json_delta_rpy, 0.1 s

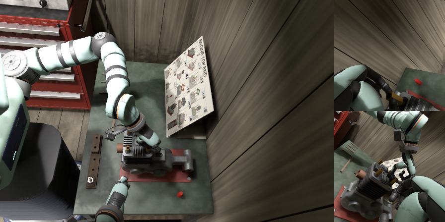R 475 -185 1081, 7 20 -98, 36 91 21, 14, tips 14 20 91, 14 58 92, 6 36 62. L 557 -31 1052, 6 -2 -100, -91 42 -6, 3, tips 15 -27 90, 15 -48 92, 6 -37 53. Base. Camera 512 -331 1797, 12 51 -85, 99 -2 13

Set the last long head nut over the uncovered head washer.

{"right": {"grip": 0.17}, "left": {"position": {"x": -0.1, "y": -0.6, "z": -1.7}, "grip": 0.00, "thumb": {"thumb_x": -0.8, "thumb_y": -2.5, "thumb_z": -1.5}, "index": {"index_x": 1.0, "index_y": 2.6, "index_z": -1.7}}}
